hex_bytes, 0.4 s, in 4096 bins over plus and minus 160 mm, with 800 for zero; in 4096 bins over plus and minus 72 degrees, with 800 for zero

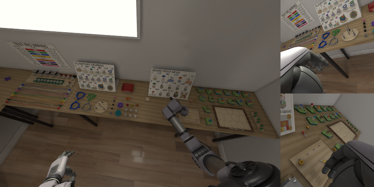R 336 823 323, -1 100 0, 99 1 13, 26, tips 15 26 125, 22 67 125, 5 67 125, -11 40 66, -27 38 59. L -381 690 -35, 0 100 0, 47 0 -88, 96, tips 15 12 123, 26 -105 124, 5 -106 125, -16 -106 122, -40 -102 103. Base. Head -28 58. Camera 961, 0 85 53, 100 0 0

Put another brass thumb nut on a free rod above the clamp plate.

800800800800800800B9D8008008008008008008008008008008008008008008008008008008008008000008008008008008008008008008008008008008008008005BF99D802800800
